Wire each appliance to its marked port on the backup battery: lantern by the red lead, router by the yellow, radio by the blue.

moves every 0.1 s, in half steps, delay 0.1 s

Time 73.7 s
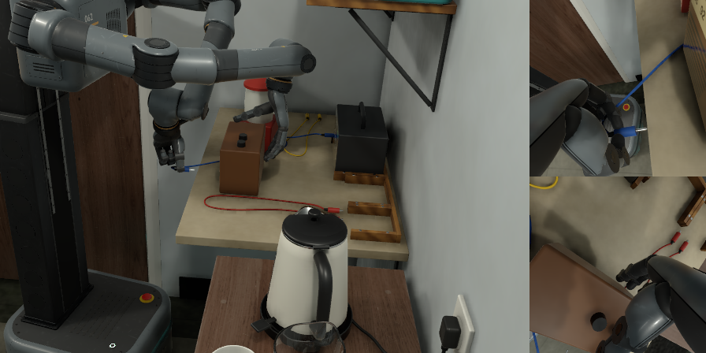C529 R499671604427568493567571478096t517487622i529606623m506607624r482607621e447610559 L453695600523594477538469413000t518467608i525446609m506454562r486457556e474597654

R488508499
hold
Rm500499501
Ri500499500
R498500500 L504500500
L522498498500504496500
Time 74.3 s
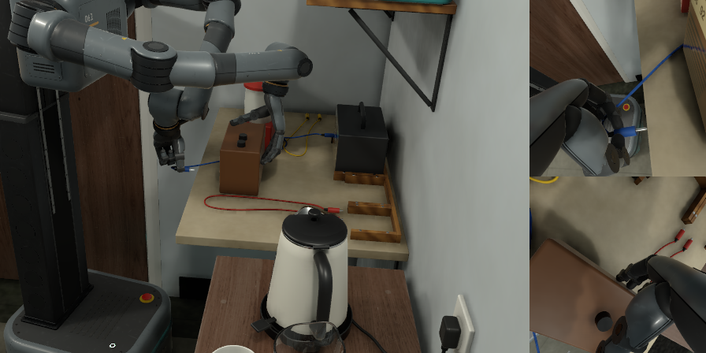C529 R497673604427568493568570478096t517487622i529606623m506608624r482607621e446611558 L453695601523594477538469413000t518467608i525446609m506454562r486457556e474597654

Rm500498500 L544498497500508494500
L554498496500510494500
L554498496501512492500
L546498497
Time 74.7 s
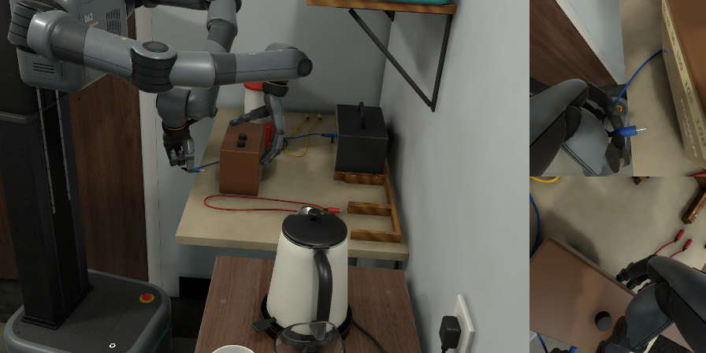C529 R497673604427568493568570478096t517487622i529606623m506607624r482607621e446611557 L463695600526594476531468411000t518467608i525446609m506454562r486457556e474595655

Rm500498501 L534498498500504496500t501491496m500501501
L522498500
L512500501
L508500501
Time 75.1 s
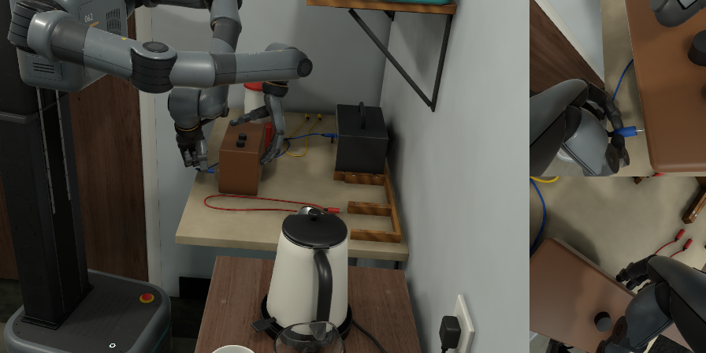C529 R497673604427568493568570478096t517487622i529606623m506607625r482607621e446612557 L469695599527593475528468410000t518466608i525446609m506455563r486457556e474595656

Rm500499500 L506500498
L506498498
L506498500
hold
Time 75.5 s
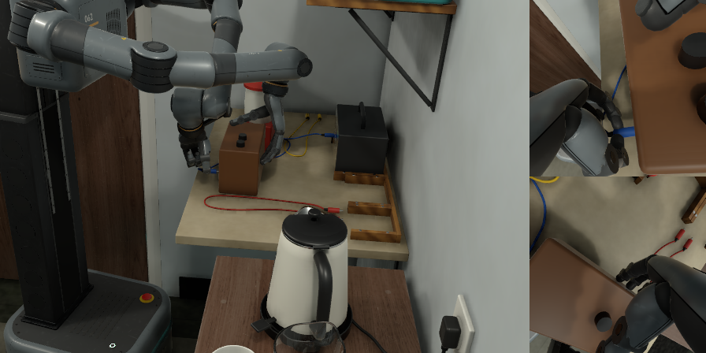C529 R497673604427568493568570478096t517487622i529606623m506607625r482607621e446611557 L471695599527593475528468410000t517466608i525446609m506455563r486457556e474595656

L502500500t503489495i499510494
Lt503487493i499512492
Lt504485493i499513491
Rm500497500 L500500500t503487493i499512492m500499499
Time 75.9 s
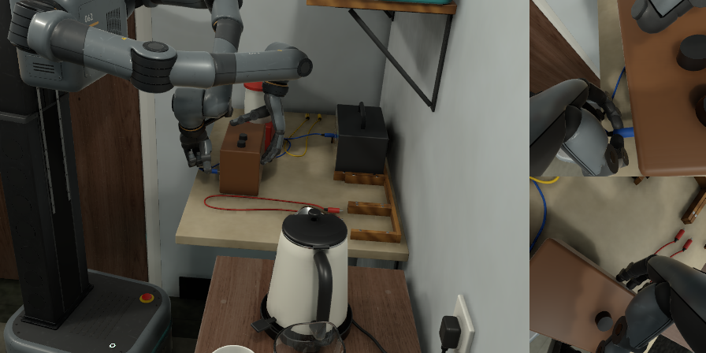C529 R497673604427568493568570478096t517487622i529606623m506608624r482607621e446611558 L471695599527593475528467410000t517466608i525446609m506455563r486457556e474595656

L504500498t503491496i499508495
L506498498
R496500502i500499500 L508498499i499509494
Ri500497501m500496501 L508498499t503489495i499511493m500501501
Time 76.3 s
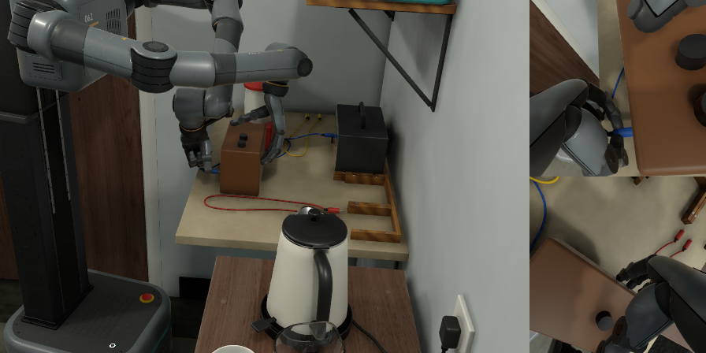C529 R497673604427568493568570478096t517487622i529607623m506608624r482607621e446611558 L472695599527593475528468410000t517466607i525446609m506454563r486457556e474595656

Ri500496501 L506498498t503487494i499513492
Ri499493502 Lt504485492i499514490
Ri499492503m500495502r500499501 Lt504483491i499516489
Ri499490503m500494502 Lt505482490i499517488
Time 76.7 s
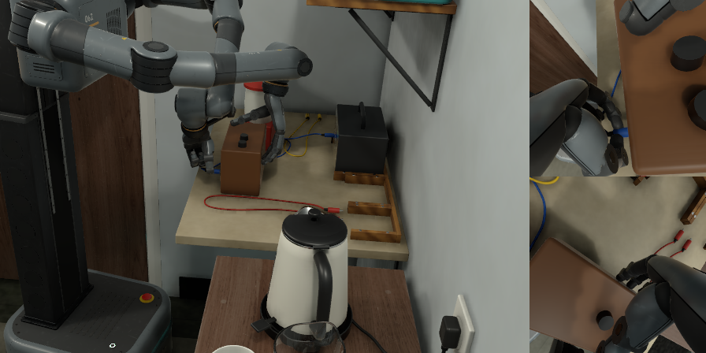C529 R497673604427568493568570478096t517487622i529606623m506609624r482608621e446611557 L473695599527593475528468410000t517466607i525446609m506455563r486457556e474595656

Ri499490503
R492500501i499489503r500499500 L504498500
R490502501 L508498499
R490502499i499490503 L512498499
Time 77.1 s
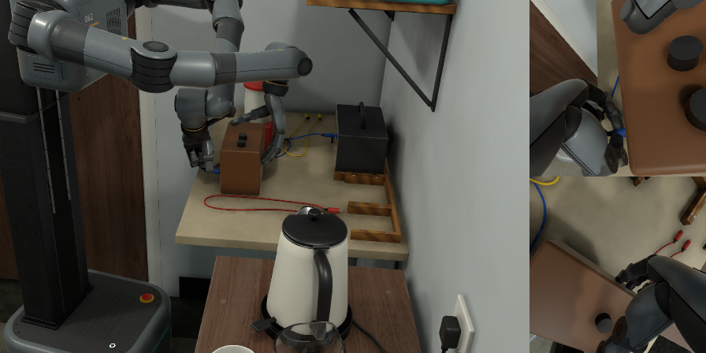C529 R497673604428569493568569478096t517487622i529603624m506606625r482607622e446611557 L473695599527593475528468410000t516466607i525446609m506455563r486457556e474595656

R488502499i499489503 L512498499
L514498499
R486504501i499488502 L514498499
Ri499489502
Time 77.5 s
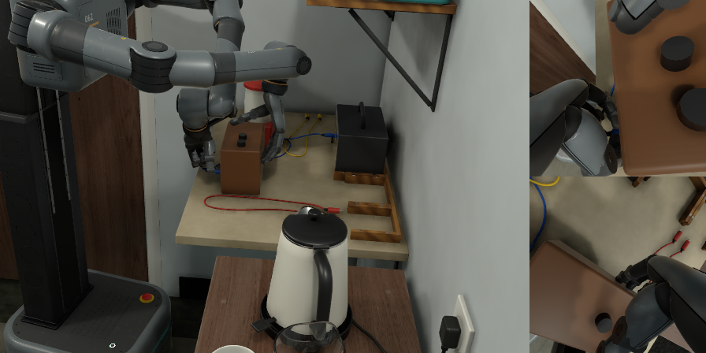C529 R497672604429570493569569478096t517487622i529604624m506607625r482607621e446611556 L474695598527593475528468410000t516465607i525446609m506455563r486457556e474596656

hold
hold
R486506499i499488503 L512496499
R484506499m500497500
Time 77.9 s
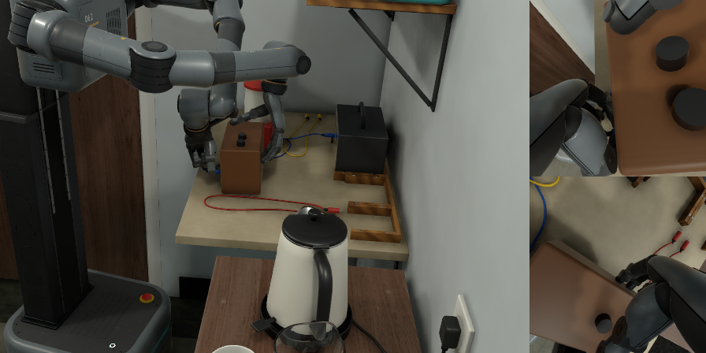C529 R497672604429570493570568478096t517487622i529603624m506607625r482607621e446611556 L474695598527593475528468410000t516465607i525446609m506455563r486457556e474596656

R484506501 L514496499
R484506501i499487503 L514496499
Rm500496501
hold
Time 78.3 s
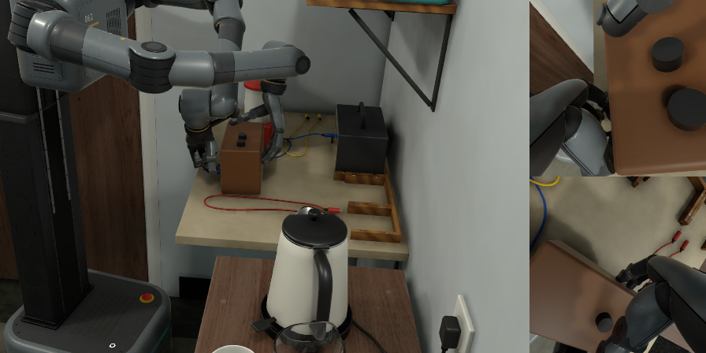C529 R497672604429570493570568478096t517487622i529604624m506608624r482607621e446611556 L475695598527593475528468410000t515465607i525446609m506455563r486457556e474596656

hold
L512496501
L514496501
Rm500496502
R484506501 L516496501
Rm500495502
Lt508483491i499518487
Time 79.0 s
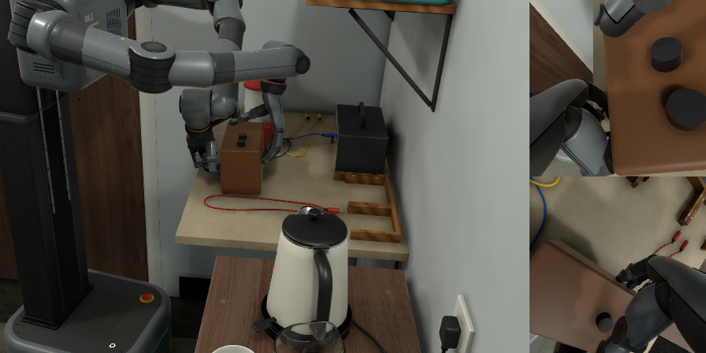C529 R497672604429570493570568478096t517487622i529604624m506608624r482607621e446611556 L475695598527593475528468409000t515465607i525446609m506455563r486457556e474596656

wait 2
R486508499 L510496501t504491496i499510494
R490508499m500494501 L506496500t500500499i500501500
L504496500t500501500i500499500
R492506501 L502496500500500500500t500502500i500498500
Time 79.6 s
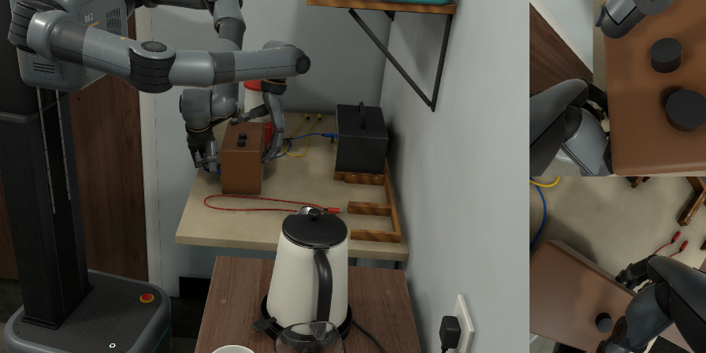C529 R497672604429570493570568478096t517487622i529603624m506607625r482607621e446611556 L475695598527593475528468410000t514465607i525445609m506455563r486457556e475596657

R500500500 L496498500t501502500i500498500
R506494500m500502500 L494498500t501503500i500497500
R510482501m500504499 L490494499t502509500i501490499m500501504r500501504
R510470501 L488490499t502509501m500501507r500503506
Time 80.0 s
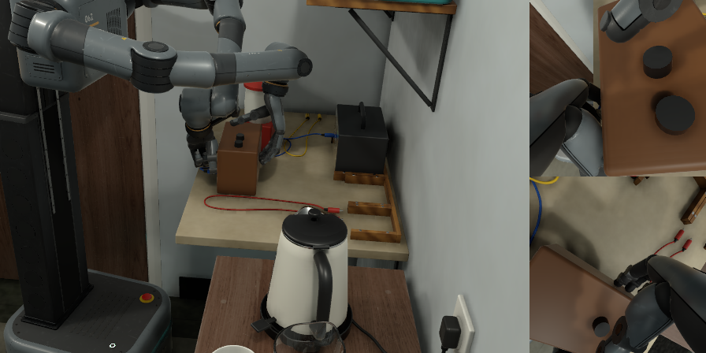C529 R497673604427568493568570478095t517487622i528596626m506603626r482607621e446611558 L475694598527593475528468410002t514467607i525443610m506455563r486457556e475595657

R506458500m500503499 L484482501t502505501m500501509r500502507
R502448500i501510498 L482474501t501500500i500498500m500500506r500501506
R500442500i501514497 L482470501t501498500m500500504r500500505
R500444500i501513497 L484470501m500499503
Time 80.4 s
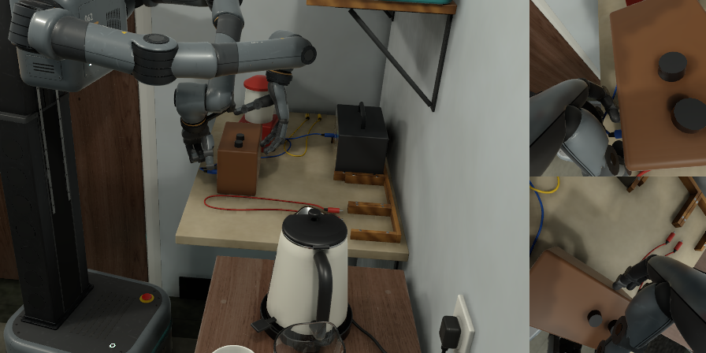C529 R499664604427568493568570478096t517487622i528593627m506607624r482607621e447607558 L472690598527593475528467410013t516474608i526434608m506457572r487460563e474593657

R502466500 L492482501
L498494500
R500500500
hold
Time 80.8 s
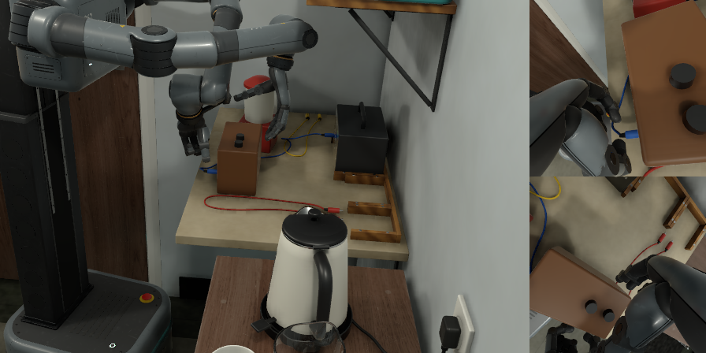C529 R499656604427568493568570478096t517487622i529606624m506607624r482607621e447603558 L470686598527593475528468410012t517473607i526434609m506456575r487460566e474590658

R504498496 L498494502
R524490478500500496500 L489466507500498500500
R544482453502500494500 L485436517500494500500
R542476417503500492500 L487412541500482500500
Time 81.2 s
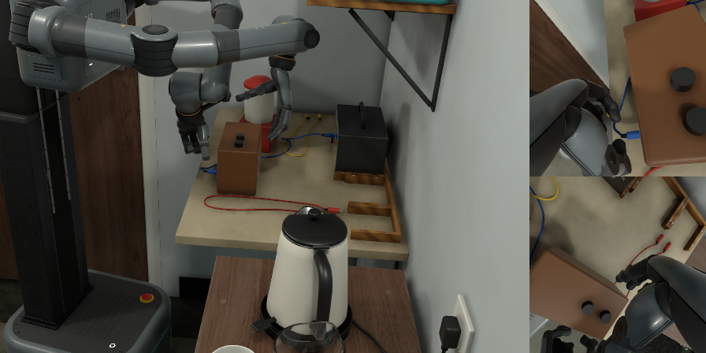C529 R501655602428569493568570478096t517487622i529606624m506607624r482607621e447603559 L469683599527593475528467410012t517473607i526434609m506456575r487460566e475588659

R526478390503500488500 L491398564500470500500
R491484379503500486500 L495394574502460500500
R454492382503500486500 L496396578502452500500
R425496402505500486500e411508379 L496396578502450500500e487442595
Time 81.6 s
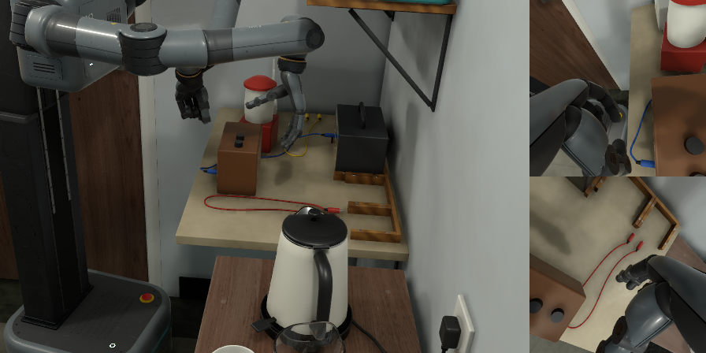C529 R507651580433574495574565480096t517487622i529606624m506607624r482607621e442600546 L467662611532593481546467418012t517473607i526434609m506456575r487460566e476575674

R407498429505500488500e401508395 L496396578502450500500e479448597
R408498465503500492500e415502424 L499404574502456500500e473458592
R420498496500502494500 L499416568500466500500
R447500508 L502432554500476500500
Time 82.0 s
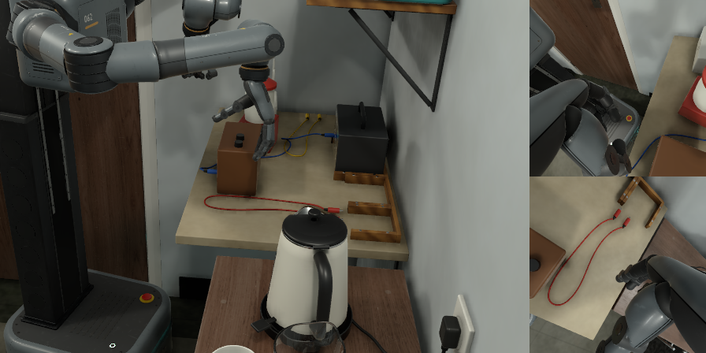C529 R488651564441581497580558482096t517487622i529606624m506607624r482607621e422600523 L467639628537593493572467439012t517473607i526434609m506456575r487460566e471564695

R473502508 L503452538502484502500
R492502503 L503476518
L502492504502498500500
hold
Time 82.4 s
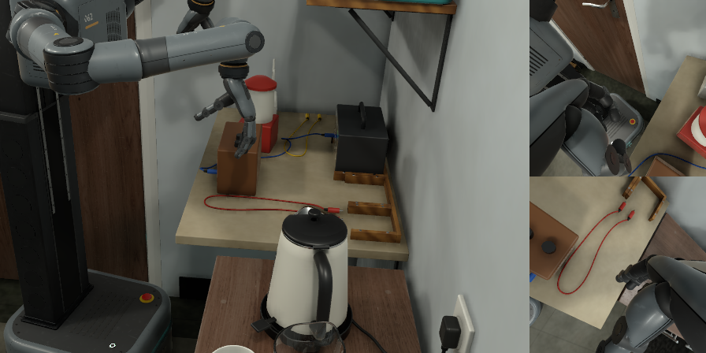C529 R481651565442581497580556481096t517487622i529606624m506607624r482607621e416600520 L467628638537593498579468448012t517473607i526434609m506456575r487460566e467561706

hold
hold
hold
B497500496
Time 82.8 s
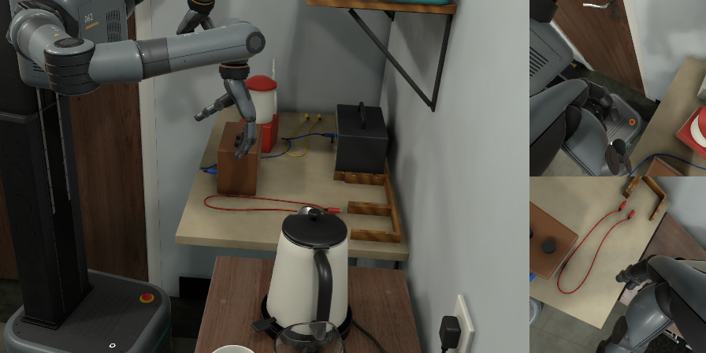C529 R481651565442581498580557481096t517487622i529606624m506607624r482607621e417600520 L467628637537593498579468448012t517473607i526434609m506456575r487460566e467561705

B489500484
B479501465
R490496497 L490498499 B469502447
L486496497 B462502436
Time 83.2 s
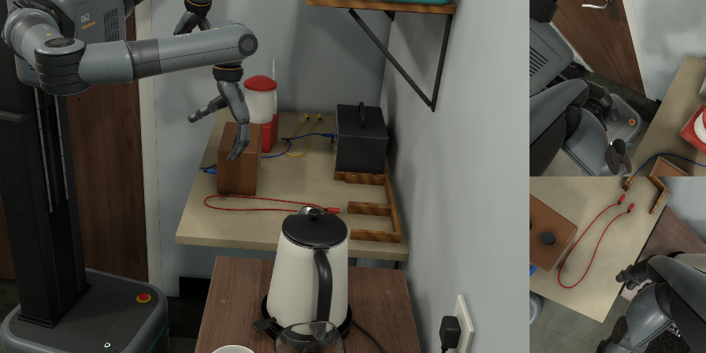C529 R474652562441581500579557477096t517487622i529606624m506607624r482607621e407600519 L464629635536593497577468445012t517473607i526434609m506456575r487460566e465561703

R488496497 B459503433
B459503433
B462503440
B469502453
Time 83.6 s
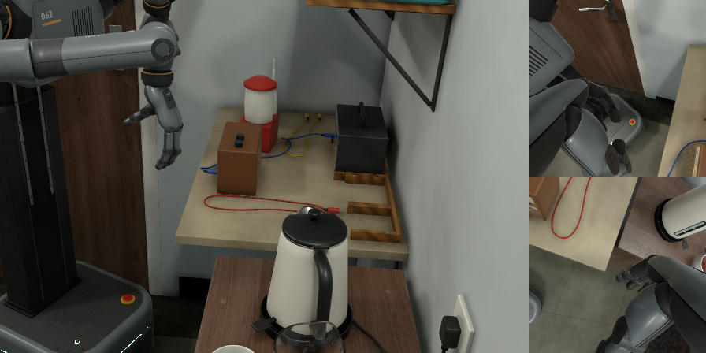C529 R438651549443581512573557462096t517487622i529606624m506607624r482607621e365600521 L442628623536593490564468431012t517473607i526434609m506456575r487460566e460561689

B478501468
R508502501 B489501485
L508502501 B503501495
B517501494
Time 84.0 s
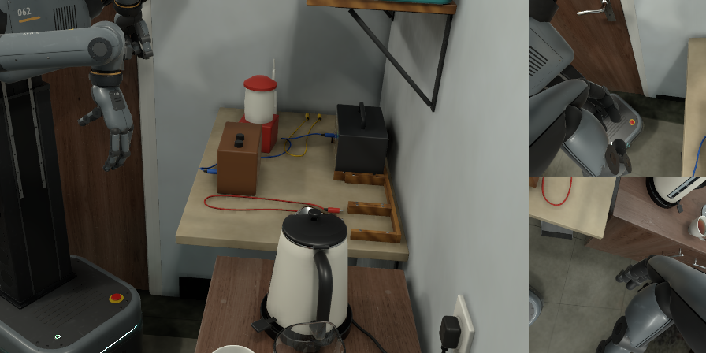C529 R418651546445582518569556454096t517487622i529606624m506607624r482607621e343600525 L430628619535593486556467424012t517473607i526434609m506456575r487460566e455561682

R510504497 B531500485
B542500474
R501504490502500500500 L503502490 B550499469
L501502490 B555499468
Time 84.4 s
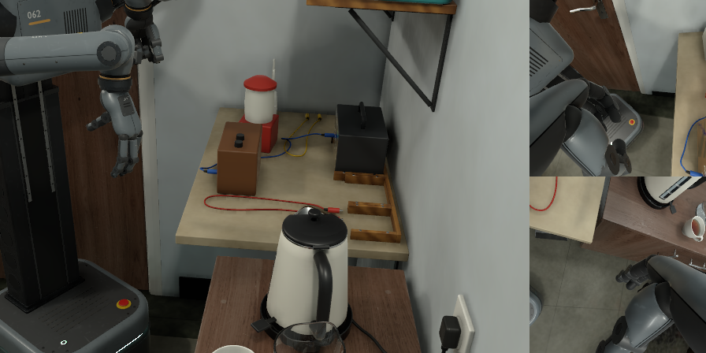C529 R425651537445581519567557452096t517487622i529606624m506607624r482607621e349600518 L439628610534593484554467422012t517473607i526434609m506456575r487460566e465561672

B555499469
B551499472
B544499475
B533499481
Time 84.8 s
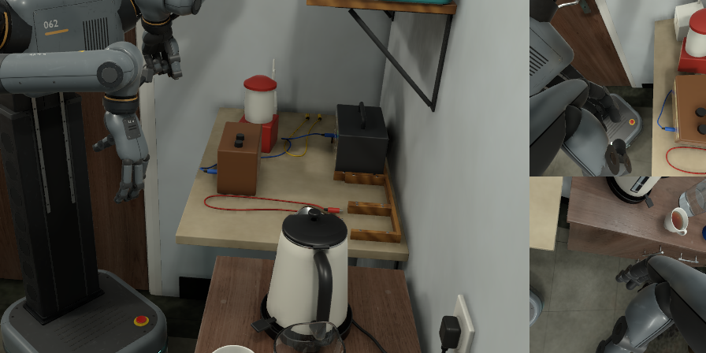C529 R433651514447581525562557447096t517487622i529606624m506607624r482607621e355600504 L454629585532593482547468418012t517473607i526434609m506456575r487460566e485561646

R496498506 L494496506 B519500489
R495496508
hold
hold
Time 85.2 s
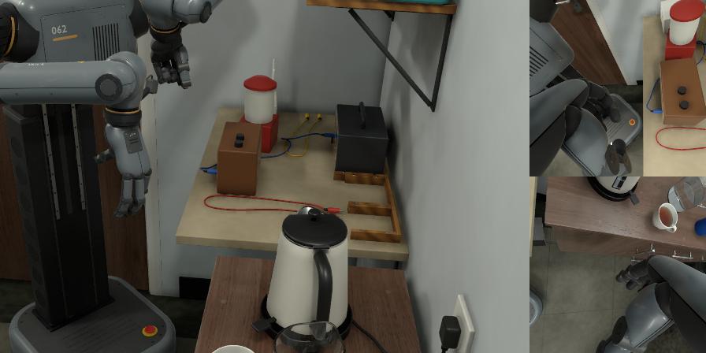C529 R436652505448581527560557444096t517487622i529606624m506607624r482607621e357600498 L459629574531593481543468416012t517473607i526434609m506456575r487460566e493561634

hold
hold
hold
hold
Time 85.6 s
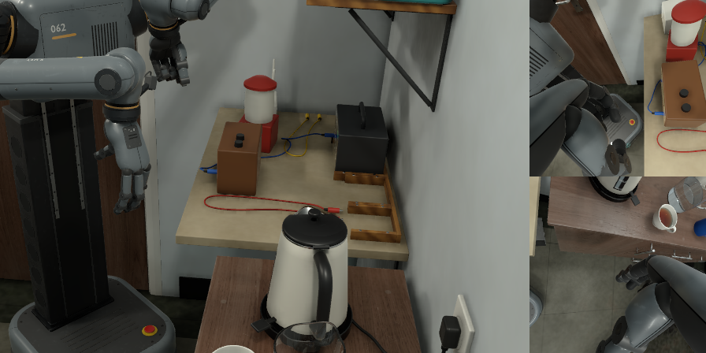C529 R435651506448581527560557444096t517487622i529606624m506607624r482607621e357600498 L459628576531593480544468416012t517473607i526434609m506456575r487460566e492561635

hold
hold
R500506500e500506500 L500506500e500506500
R500520498e500518500 L500520498e500518500
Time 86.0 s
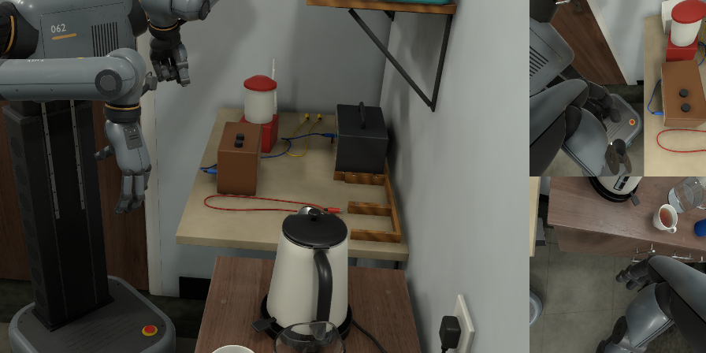C529 R436651506448581527560557444096t517487622i529606624m506607624r482607621e357600498 L459628576531593480544467416012t517473607i526434609m506456575r487460566e492561635

R500534498e500534500 L500534498e500534500
R500544500e500544500 L500544500e500544500
R500552502e500548500 L500552502e502548498
R500550502e500544500 L500550502e502544498
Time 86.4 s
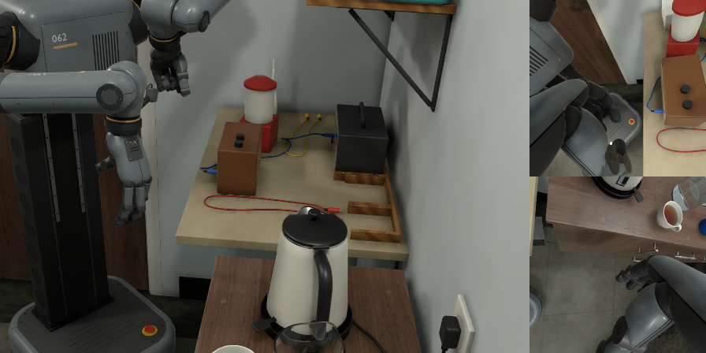C529 R436658506448581527560557444096t517487622i529606624m506607624r482607621e357607498 L459635576531593481544468416012t517473607i526434609m506456575r487460566e492567635

R500542500e500540500 L500542500e500540500
R500540500e500540500 L500540500e500540500
R500538500e500540500 L500538500e500540500
R500538500e500540500 L500538500e500540500
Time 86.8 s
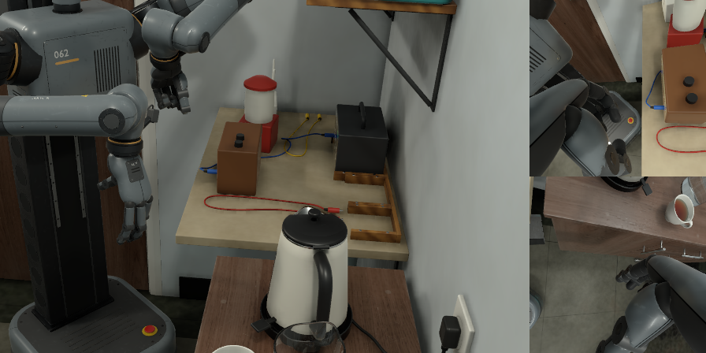C529 R436669506448581527560557444096t517487622i529606624m506607624r482607621e357616498 L459646576531593480544468416012t517473607i526434609m506456575r487460566e493577635

R500538500e500540500 L500538500e500540502
R500536500e500538500 L500536500e500540502
R500526500e500534500 L500526500e498536504
R500512500e500520500 L500512500
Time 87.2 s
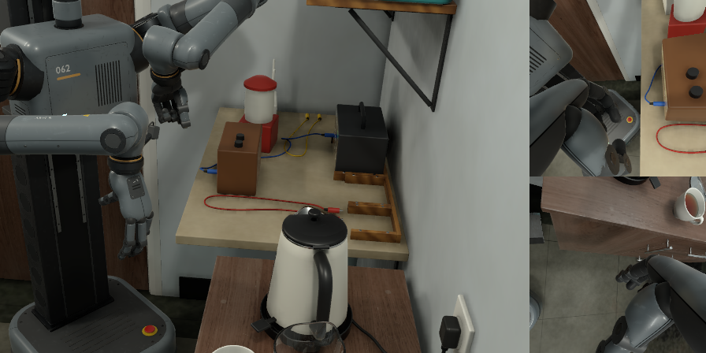C529 R436678506448581527560557444096t517487622i529606624m506607624r482607621e357627498 L459655576531593481544468416012t517473607i526434609m506456575r487460566e492588635

hold
hold
hold
hold
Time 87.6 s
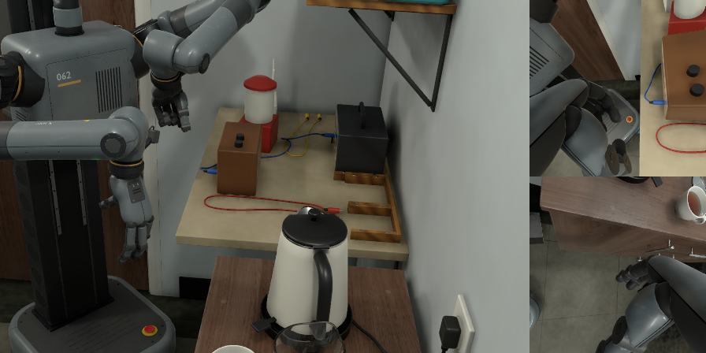C529 R436678506448581527560557444096t517487622i529606624m506607624r482607621e357628498 L459656576531593480544468416012t517473607i526434609m506456575r487460566e492588635

L529498518498496498500
L559492538496490494500
L582490554491482487500
L596492563483476483500
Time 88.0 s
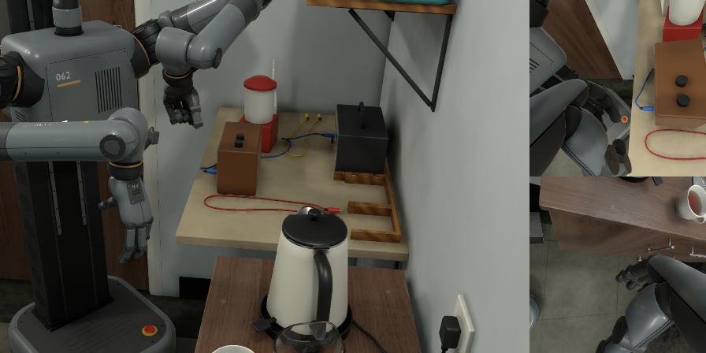C529 R435679506448581527560557444096t517487622i529606624m506607624r482607621e357628498 L467654581536591480547464419012t517473607i526434609m506456575r487460566e494589642

L601494566477470480500
L603496566473462482500
L606502564471454490500
L606508562470448498500
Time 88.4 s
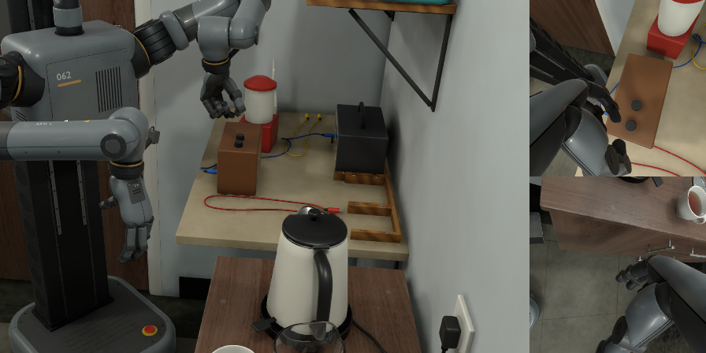C529 R436679506448581527560557444096t517487622i529606624m506607624r482607621e357628498 L491653595552582475559444442012t517473607i526434609m506456575r487460566e493594669

L604512560471442508500
L602514558473440516500
L596516559474440522500
L590520565478440524500
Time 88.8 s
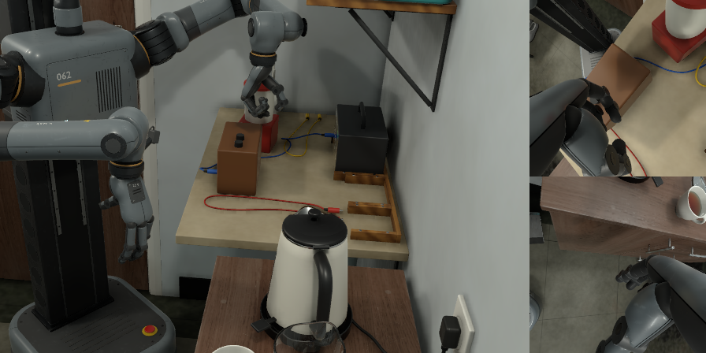C529 R436679506448581527560557444096t517487622i529606624m506607624r482607621e357628498 L514656609555582482581443486012t517473607i526434609m506456575r487460566e485603691

L576524580482440527500
L561530595486442525500
L542534607490444521500e461524541
L526534614497448520500e457528543
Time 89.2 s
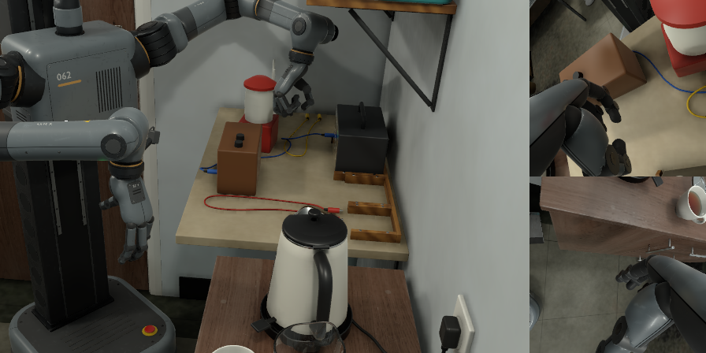C529 R436679506448581527560557444096t517487622i529606624m506607624r482607621e357628498 L529662629543590494586461531012t517473607i526434609m506456575r487460566e478608700

L518530614503454516500e459522535
L518528616509462515500e468512524
L522524616515474515500e481504513
L528524616517484513500e496496502
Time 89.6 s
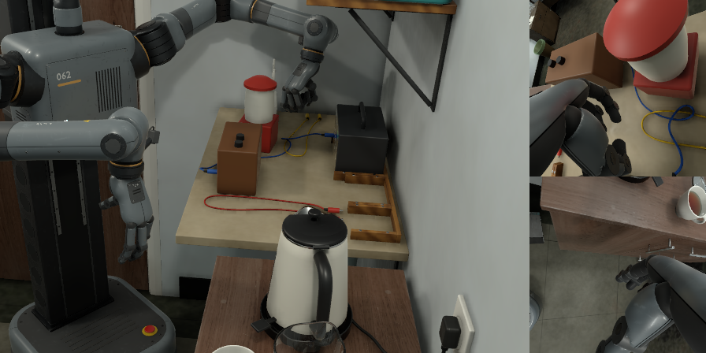C529 R436679506448581527560557444096t517487622i529606624m506607624r482607621e357628498 L533669655531595509576470557012t517473607i526434609m506456575r487460566e469612708

L536526615521496514500e515492489
L540528613525506518500
L544532610527514520500
L548536606527522520500
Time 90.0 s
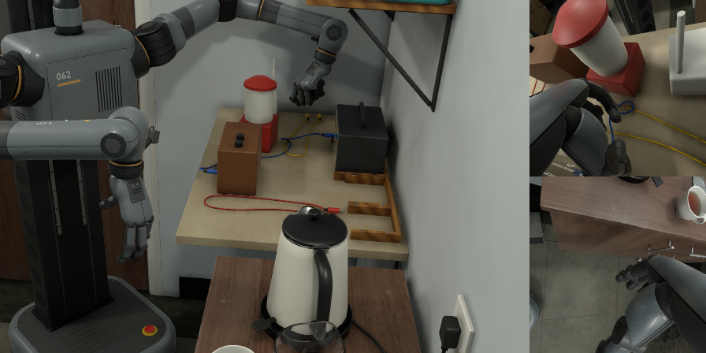C529 R436679506448581527560557444096t517487622i529606624m506607624r482607621e357628498 L540675681518595524579471554012t517473607i526434609m506456575r487460566e472611705

L548540606527526520500
L549542602527528520500
L542548589523524516500
L535552573517520511500
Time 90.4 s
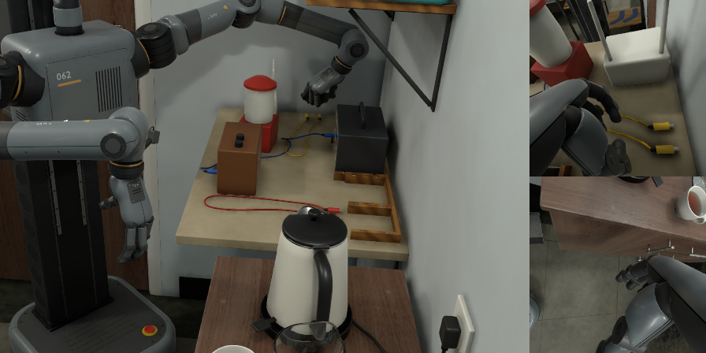C529 R436679506448581527560557444096t517487622i529606624m506607624r482607621e357628498 L550684705510592539591476534012t517473607i526434609m506456575r487460566e487611692

L523554546511514509500e535558462
L511552521508508505500e519550481
L502534506
L502512498
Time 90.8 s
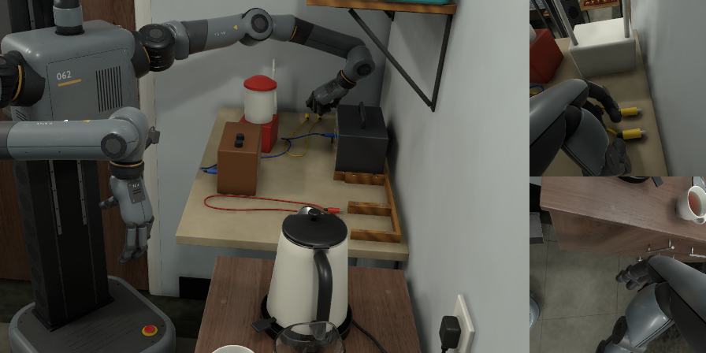C529 R436679506448581527560557444096t517487622i529606624m506607624r482607621e357627498 L554695715508589546594479525012t517473607i526434609m506456575r487460566e495622683

hold
hold
L500500500
hold
L500502502
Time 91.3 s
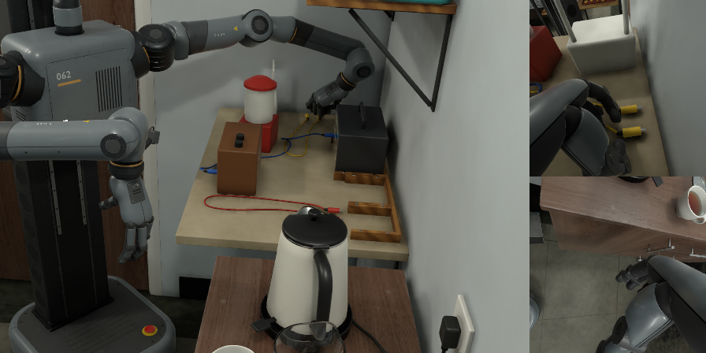C529 R436679506448581527560557444096t517487622i529606624m506607624r482607621e357627498 L554695714508589546594478525012t517473607i526434609m506456575r487460566e495623683

L500506504
L500508504
L502508506
L502508506
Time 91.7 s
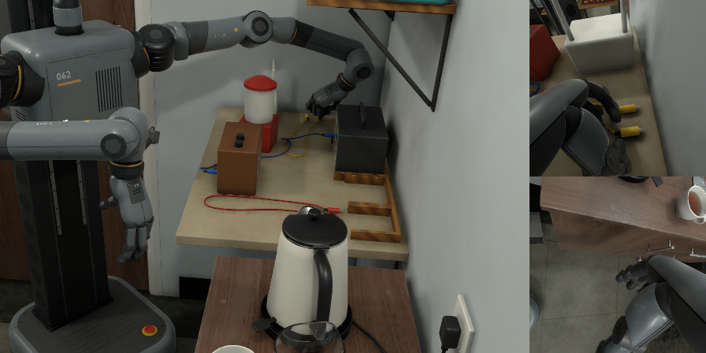C529 R436679506448581527560557444096t517487622i529606624m506607624r482607621e357627498 L554696715508589545595479525012t517473607i526434609m506456575r487460566e495624683

L500510506
L500510504
L500510504
L500510504
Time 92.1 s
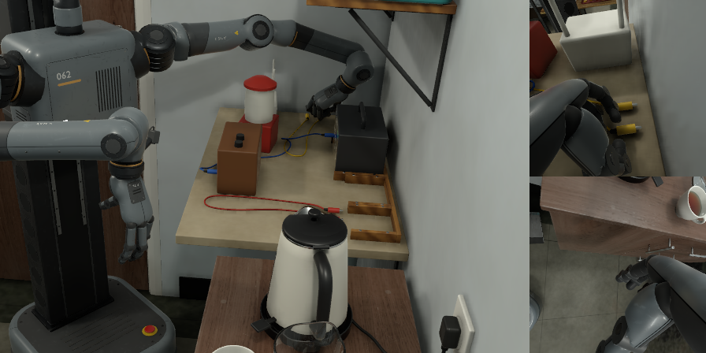C529 R436679506448581527560557444096t517487622i529606624m506607624r482607621e357627498 L554698716508589546594478525012t517473607i526434609m506456575r487460566e496626682

L500510502498500500500
L500510502
L500510502
L500510500
